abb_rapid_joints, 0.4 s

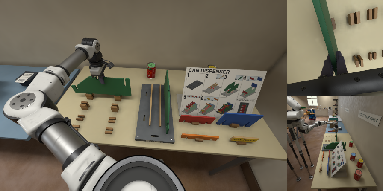R joints -56 96 90 76 85 91 80, 819 190 167, 1 0 -100, -98 17 -1, 9. Torso joints 661. Base. Head -5 48. Camera 249 -7 650, 67 -6 -74, -9 -100 0
MoveAbsJ [-56.5,95.7,89.6,76.2,84.7,91.4,80.1], vmax, fine, tool0;
g_MoveTo 8.8;
Set_torso [660.7];
Set_base [0.0,0.0,0.0];
Set_head [-5.1,48.0];

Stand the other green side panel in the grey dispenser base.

MoveAbsJ [-55.7,100.0,86.9,79.0,80.9,94.7,65.8], vmax, fine, tool0;
g_MoveTo 0.0;
Set_head [-5.2,48.0];
